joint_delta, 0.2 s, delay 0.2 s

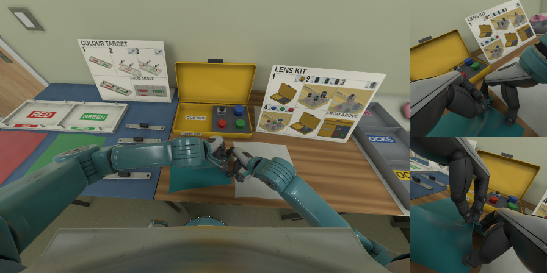R joints 3 31 -33 131 13 -67 54, 363 -90 32, -3 42 -91, 100 4 -1, 62, tips 15 7 126, 21 80 125, 4 86 125. L joints 55 21 -80 120 22 -76 82, 372 -64 85, -12 -33 -94, -96 29 2, 0, tips 14 -37 124, 21 -49 125, 5 -49 124. Torso joints 311. Base. Head 0 55. Camera 139 0 555, 57 0 -82, 0 -100 0

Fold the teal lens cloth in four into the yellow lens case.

R500500500500500500500489t500506499i500495500m500495500 L495523522515530534498500t502495499i499505498m500500500 B500500500 E500500
